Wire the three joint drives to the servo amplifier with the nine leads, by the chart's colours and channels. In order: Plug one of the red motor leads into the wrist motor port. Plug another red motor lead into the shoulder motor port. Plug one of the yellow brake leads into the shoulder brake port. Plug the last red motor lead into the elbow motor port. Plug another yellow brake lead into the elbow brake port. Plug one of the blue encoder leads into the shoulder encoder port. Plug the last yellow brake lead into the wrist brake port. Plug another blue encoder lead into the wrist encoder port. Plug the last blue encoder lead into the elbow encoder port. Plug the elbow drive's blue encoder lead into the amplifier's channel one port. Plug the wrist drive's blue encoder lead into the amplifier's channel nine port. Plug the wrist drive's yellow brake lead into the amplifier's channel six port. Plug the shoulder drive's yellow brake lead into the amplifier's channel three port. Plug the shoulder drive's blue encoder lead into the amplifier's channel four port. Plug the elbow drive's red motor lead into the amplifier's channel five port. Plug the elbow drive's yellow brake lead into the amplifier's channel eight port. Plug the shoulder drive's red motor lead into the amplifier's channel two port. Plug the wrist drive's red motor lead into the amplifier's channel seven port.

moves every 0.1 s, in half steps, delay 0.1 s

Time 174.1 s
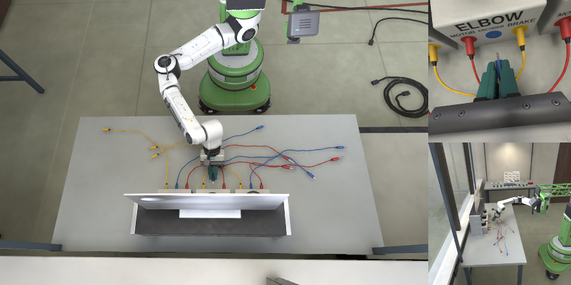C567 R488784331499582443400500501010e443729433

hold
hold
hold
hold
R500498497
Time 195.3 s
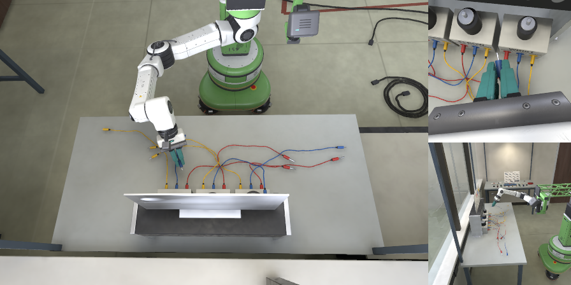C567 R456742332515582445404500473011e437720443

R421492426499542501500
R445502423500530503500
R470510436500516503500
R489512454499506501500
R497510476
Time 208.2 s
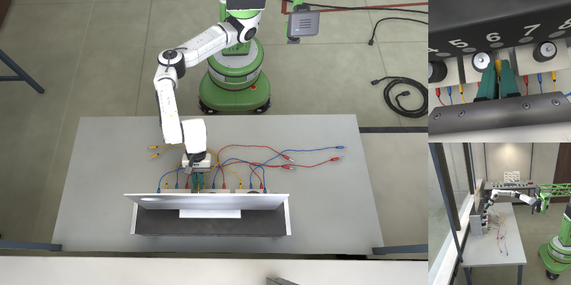C567 R476743311499582443400499501010e452709422

hold
hold
R499498496
R499496490499502499500
R499496487
R501498489
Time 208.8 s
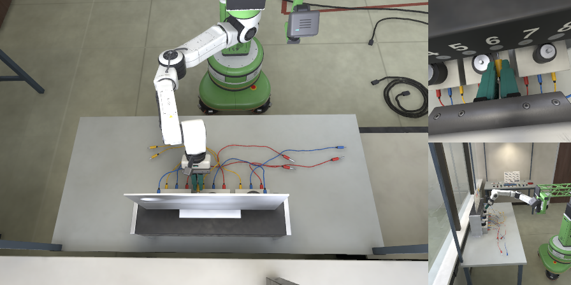C567 R476743310499582443400500502010e452709421

R501498489
R499498490
R499500493
R499498493
R501498492
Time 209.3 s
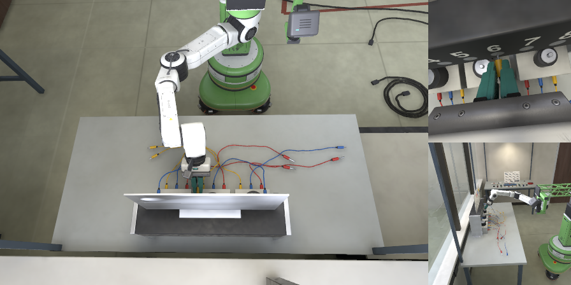C567 R476743307499582443400500502010e454709419

R499498490
R499500487
R499500487
R500500484
R498500483
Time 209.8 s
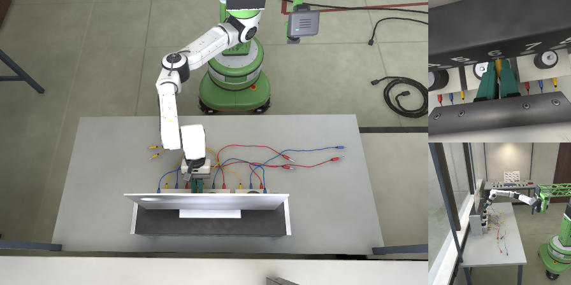C567 R476743306499583444400500502010e456709418

hold
R500500494
R499498499
R500498503
hold
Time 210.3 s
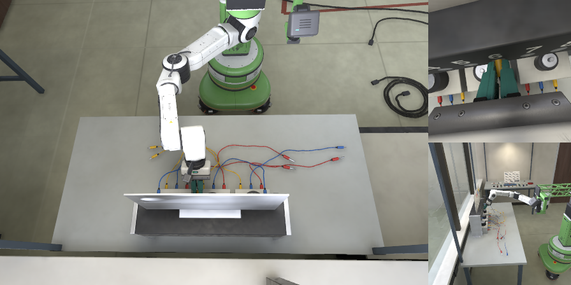C567 R476743305499582443400500502010e456709417

R500498503
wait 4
R500498503500500500514
hold
hold
hold
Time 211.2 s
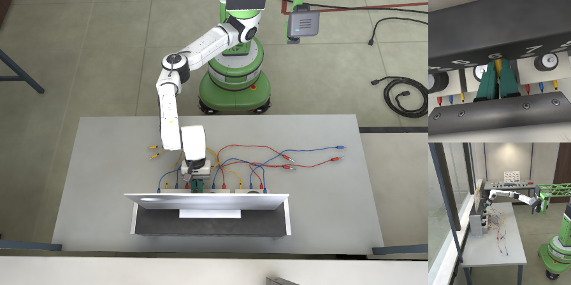C567 R476743305499582442400500502010e456710417

hold
hold
R500492506
R499472520
R489454542500506500500
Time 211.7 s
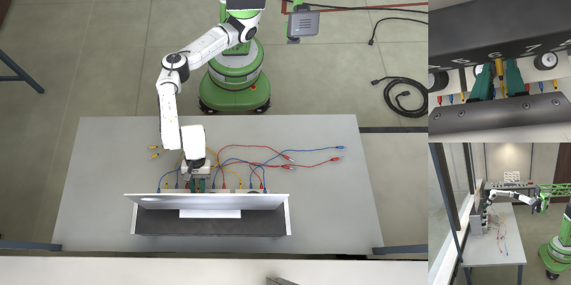C567 R476742305499582442400500502024e456709418

R469448565500520500500e466466549
R447458582501534499500e459466563
R431486588501544499500
R422512590500550500500
R422532590501550501500
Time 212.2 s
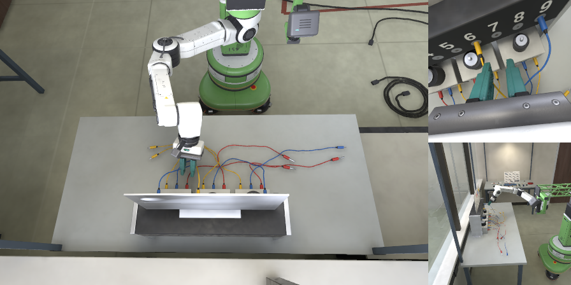C567 R465733323487582444403501524024e446701432

R424544589503548500500
R425550585501548499500
R427552586501548499500
R430554586501546499500
R430558584501546501500
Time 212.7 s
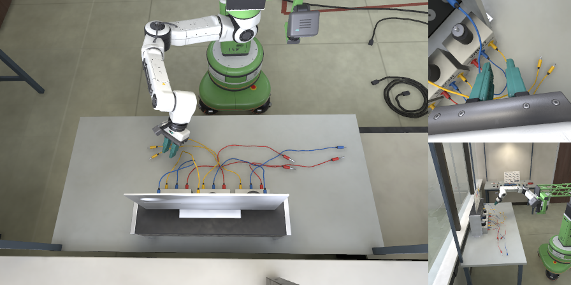C567 R445744346464582456423501564024e438700449

R433562581501544501500
R445572570501538499500
R462592547501526499500
R480604526501514501500
R494604511
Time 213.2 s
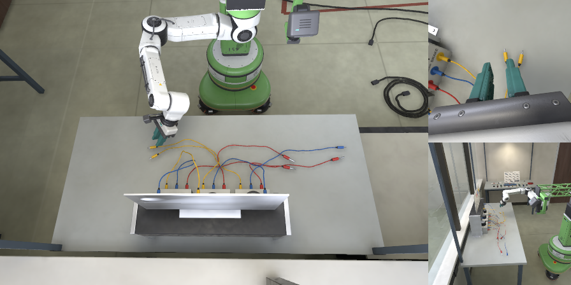C567 R429763365451582471450501587024e433706460

R500588503
R501566499
R501540499
R501518501
hold
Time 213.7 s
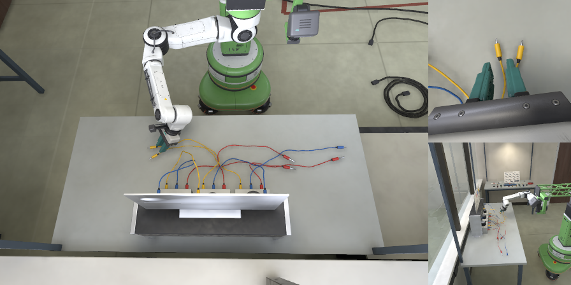C567 R428784366449582473452500588024e432717458

R500500500
hold
R497502497
R488508492499498499500
R478516487
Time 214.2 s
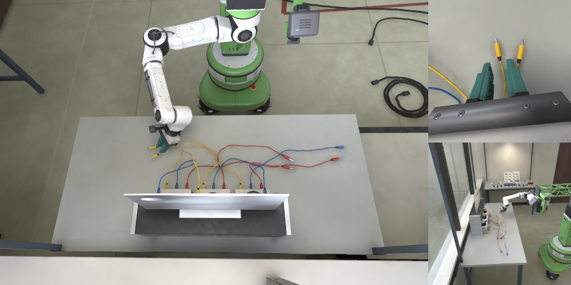C567 R428785365450582473452500588024e432717458

R467522484500496500500
R467526481
R473528484500496500500
R482526489
R490520495
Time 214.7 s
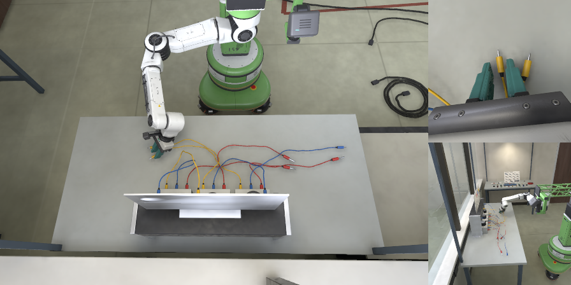C567 R420792361451582471449500586024e432722457

R496512498
hold
R500502500500500500476
hold
hold
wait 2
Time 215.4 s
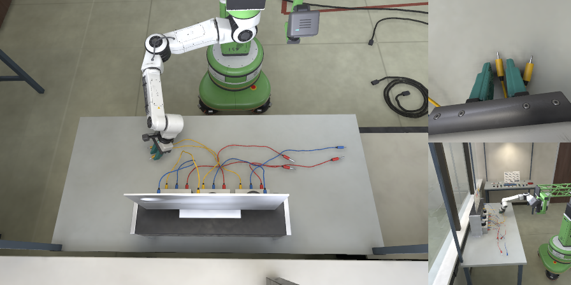C567 R419794361451582471449500586023e432724456

hold
hold
hold
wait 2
R500474500
R500442500
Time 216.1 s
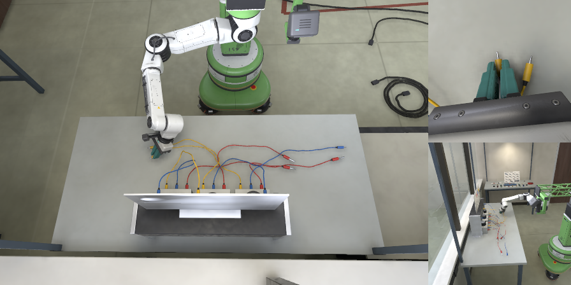C567 R419794361451582471449500586010e432724456

R499408499
R498394504500498500500
R500402527500484500500
R504426550500468500500
R518454556500454500500
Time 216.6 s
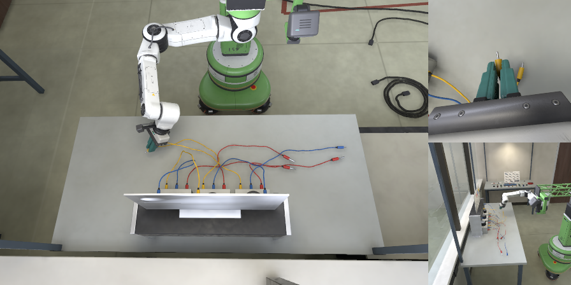C567 R419772363452582469445500584010e432712462

R537470548500448500500
R562464509500456500500
R584448471500466500500
R595442448501474499500
R594440443500478500500
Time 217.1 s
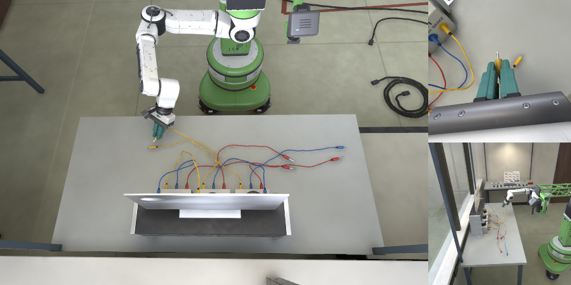C567 R432760369468582453417500556010e430707476

R593440442499480499500
R593440442499482499500
R593440442500482500500
R593440442500480500500
R593442442500480500500
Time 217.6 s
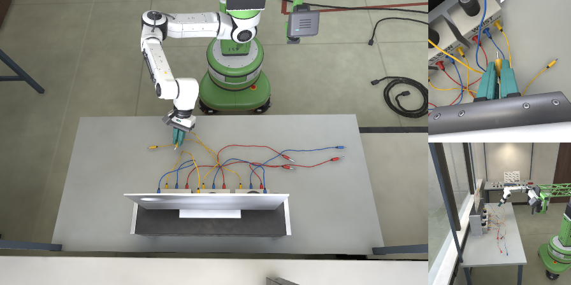C567 R457744354477582448409500540010e435698459

R594448441500480500500
R599454439500480500500
R600460438497478500500
R602474437497478500500
R602494437500478500500
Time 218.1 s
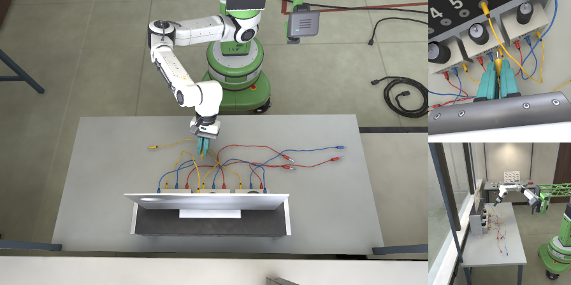C567 R483731338488582444402500522010e445692439

R600520438500480500500
R593542439499482499500
R572550434499484499500
R551546428499488501500
R526534439499494501500
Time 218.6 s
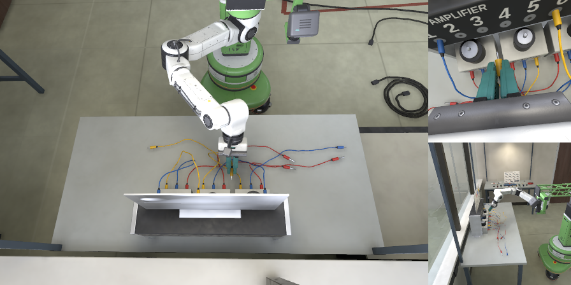C567 R508737321498582443400501504010e458697419

R510522454
R499510474
hold
hold
hold
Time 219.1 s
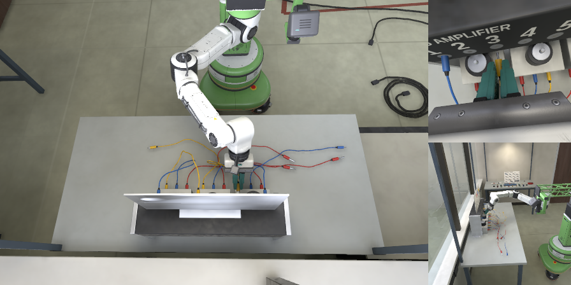C567 R512742310499582443400500502010e465701411

hold
hold
R499498501
hold
hold
R500498500
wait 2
R501500499
R503502495
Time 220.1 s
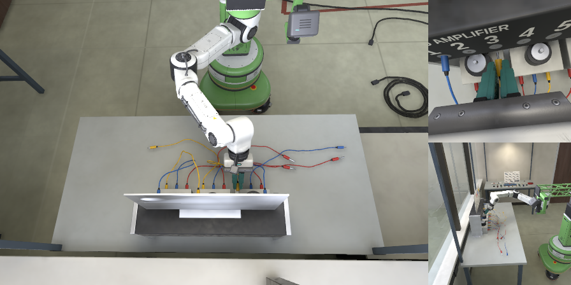C567 R511742310499582443400500502010e465701412

R503504492
R502504490
R501500489
R501500489
R501498492
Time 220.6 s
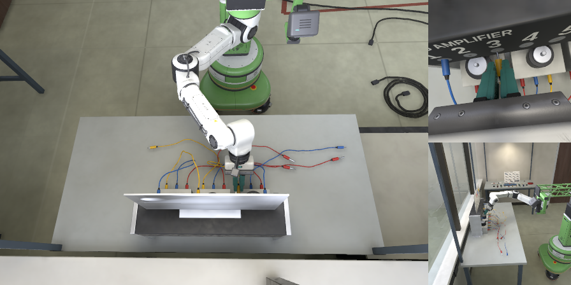C567 R512743308499582443400500502010e466702410

R501498492
R501498492
R501498492
R501498489
R501498489
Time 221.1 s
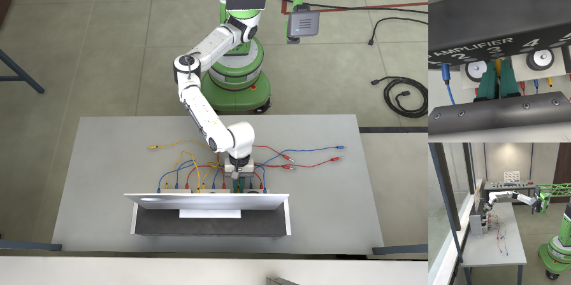C567 R512743306499582443400500502010e468702409

R501498486
R501498483
R501498483
hold
R502498496
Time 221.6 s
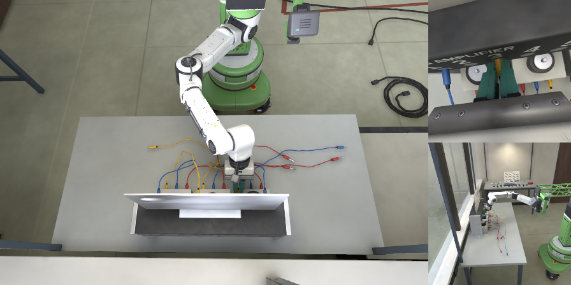C567 R512743304499583444400500502010e470703407

R500498500
R501498501
hold
hold
R501498501500500500514
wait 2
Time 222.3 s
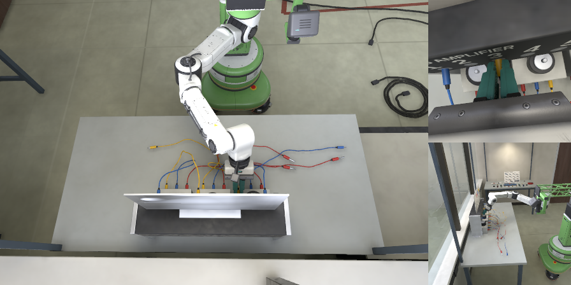C567 R512743304499582443400500502010e469703408

hold
hold
hold
R501488510500498500500
R504466526
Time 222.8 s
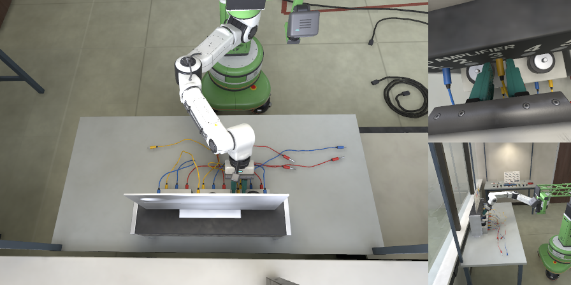C567 R512743305499582443400500502024e469702408

R526456544500490500500
R563462556500474500500
R593480559500462500500
R608498559500456500500
R614514556501452499500
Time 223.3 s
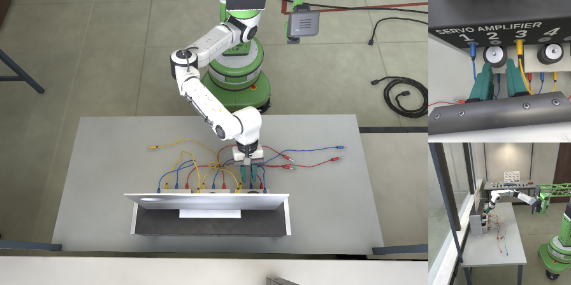C567 R524734316509582443401500485024e466698412

R616526555501452499500
R612536554500454500500
R610542555500454500500
R607544555501454499500
R606548553501456499500
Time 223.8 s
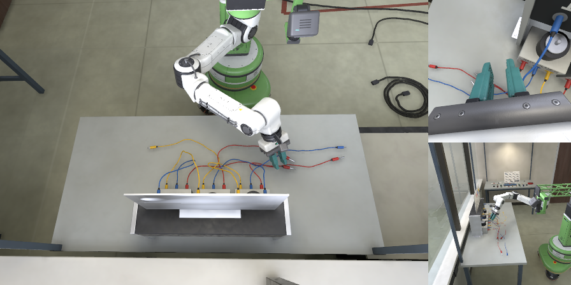C567 R554742331531582452417500445024e469705407

R604550554500456500500
R603550553500456500500
R603550553500456500500
R603552553500456500500
R603552556500458497500
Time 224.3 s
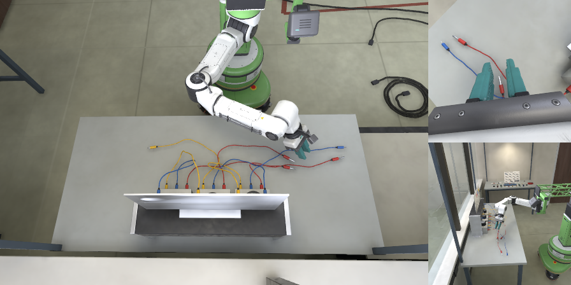C567 R582755346548582469446500416024e479716399

R602550554500458497500
R600550556500456500500
R600550556500456500500
R593556551500460500500
R578564540500468500500
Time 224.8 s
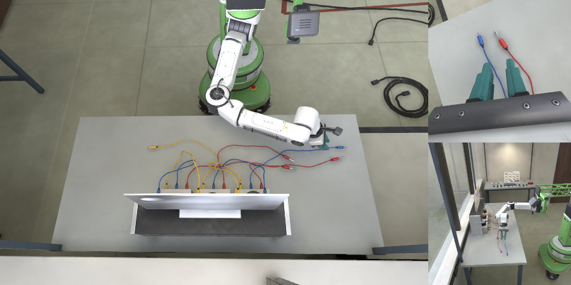C567 R609769361557582491483500401024e498728392

R556562527500480500500
R535552515499490499500
R515534505
hold
R500502500500500500500
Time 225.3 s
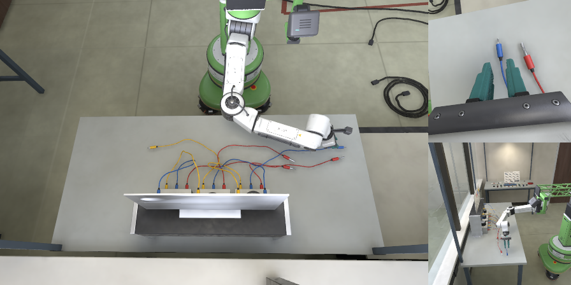C567 R622784367558582500501500400024e509738391

R500498500
hold
R504502499
R517510498
R528520499
R538526498501502501500
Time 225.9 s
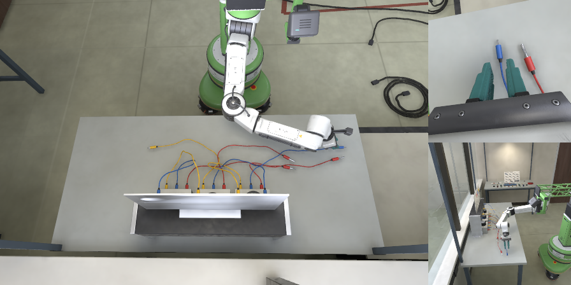C567 R624785367558582500501500400024e511739391

R536528498
R528528499
R518526500
R511518501
R504510502
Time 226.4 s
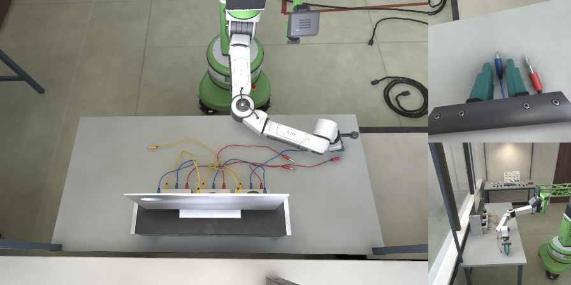C567 R632793367557582500500501400024e520742391

R500504500
hold
R500500500500500500476
hold
hold
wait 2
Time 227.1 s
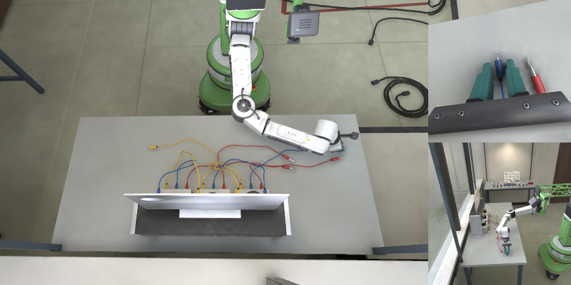C567 R633794367557582500500500400022e520743391

hold
hold
hold
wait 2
R497474500
R490446495500504500500
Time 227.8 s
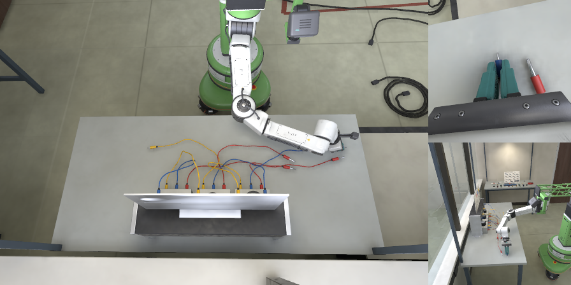C567 R633794367557582500500501400011e520743391

R463424485500514500500
R433422476500524500500
R410426468500530500500
R402436464500534500500e411458512
R397440463500536500500
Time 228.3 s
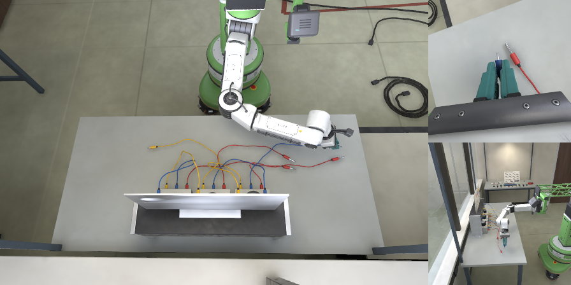C567 R617775361556582489481500402011e507731390

R397442463500536500500
R399442464501534501500
R397442465501534501500
R397440465500536500500
R396440464500536500500
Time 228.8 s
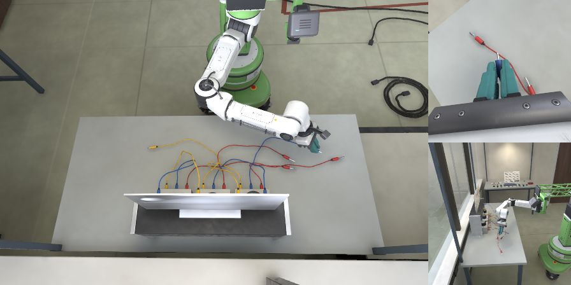C567 R590759351550582472450500413011e486719396

R397440463500536500500
R396442464501536501500
R396442464501536501500
R393442464500536500500
R392448465499536501500
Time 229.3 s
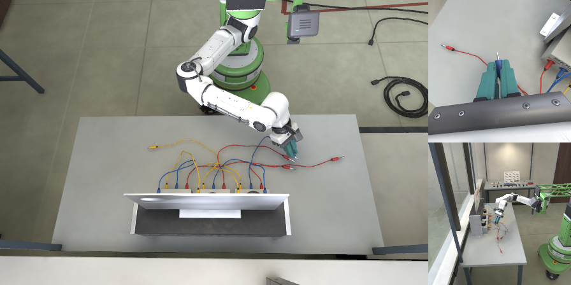C567 R562743341537582457424501435011e470707406

R390452464499536501500
R389460462500538500500
R385468463500540500500
R382482463500540500500
R380496462500540503500
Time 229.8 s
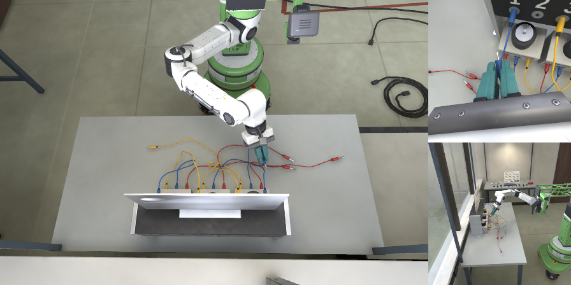C567 R531733331520582447406501465011e460699416

R382516463500540503500
R389528462500538500500
R407536449500532500500
R430538439499524501500
R461528444499514501500
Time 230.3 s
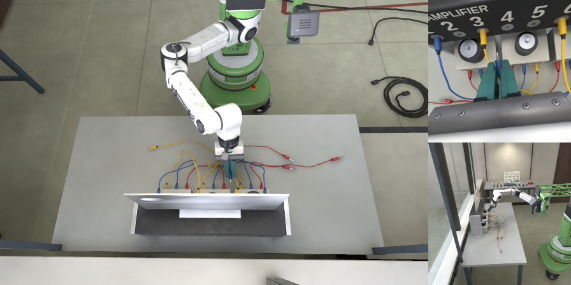C567 R505738320503582443400500495011e456699420

R486518457
R500508476
R501502492
hold
hold
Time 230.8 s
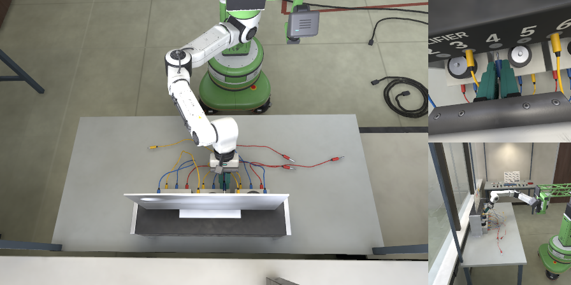C567 R499742311499582443400500502011e460703416

hold
hold
R503500500
hold
hold
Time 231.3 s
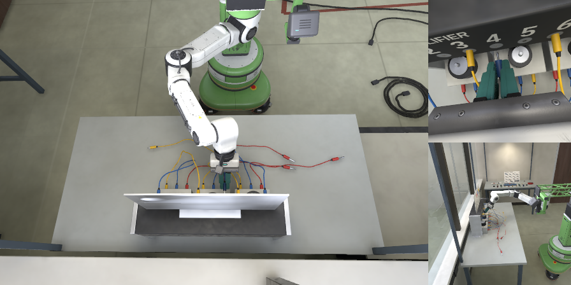C567 R500742311499582443400500502011e460702416

hold
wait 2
R500500497
R499500493
R499500490
R499500490
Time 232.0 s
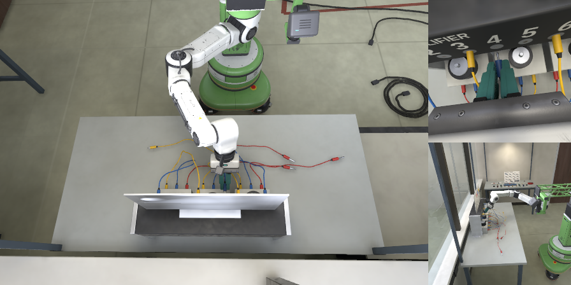C567 R500743310499582443400500502011e460703415

R501500489
R498498489
R499498490
R501498492
R501498492
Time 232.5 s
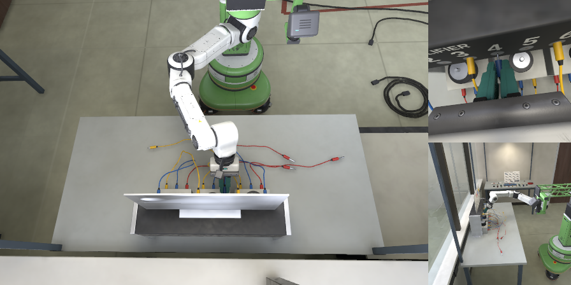C567 R500743307499582443400500501011e462703413

R501498492
R501498489
R499498487
R500498484
R500498482
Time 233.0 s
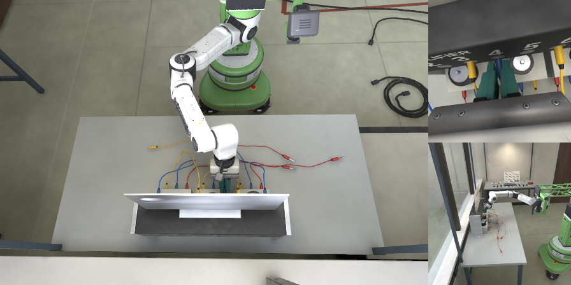C567 R500743306499583444400500502011e464704412

hold
hold
R499498496
R500498500
R500498503
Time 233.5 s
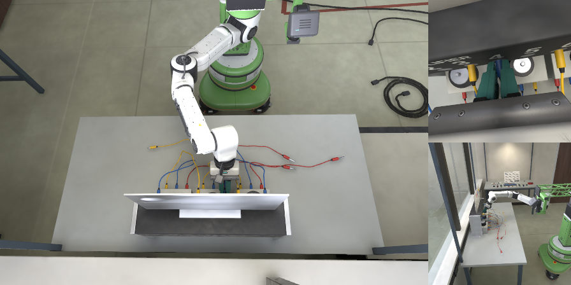C567 R500743304499583444400500502011e465704411

hold
hold
R500498503500500500513
hold
hold
hold
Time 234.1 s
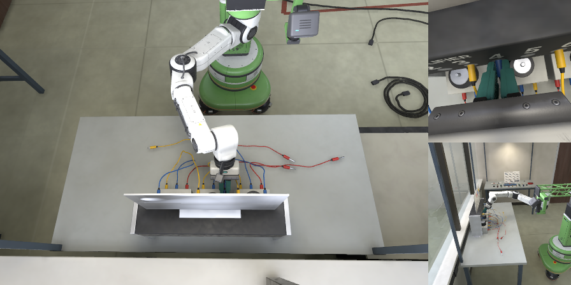C567 R500743304499582443400500502011e464704411

hold
hold
R503496503
R503476516
R509456535500496500500
R535446557499484499500
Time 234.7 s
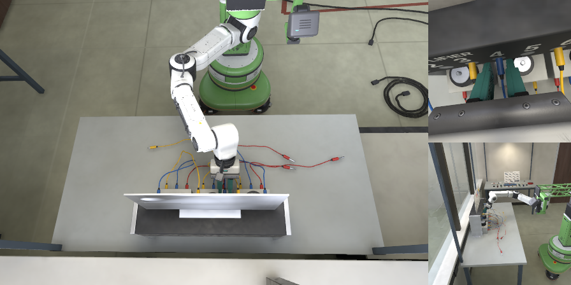C567 R500742305499582443400500502024e463703412

R565454573500470500500
R584478580500458500500e473504524
R596506578501454499500
R597528577501452499500
R599538578500452500500
